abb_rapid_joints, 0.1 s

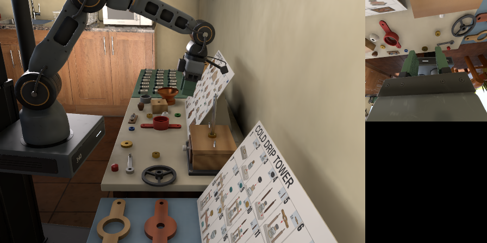R joints -17 26 88 1 78 5, 493 133 225, -20 -5 -98, 20 -98 1, 39. Torso joints 442. Base. Camera 574 -840 547, -9 91 -41, 99 11 3
MoveAbsJ [-16.8,25.9,88.0,0.6,78.1,4.9], vmax, fine, tool0;
g_MoveTo 39.5;
Set_torso [442.2];
Set_base [0.0,0.0,0.0];

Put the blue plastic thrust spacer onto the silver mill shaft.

MoveAbsJ [-22.4,26.3,95.2,0.5,77.6,2.9], vmax, fine, tool0;
Set_base [0.1,0.0,0.0];
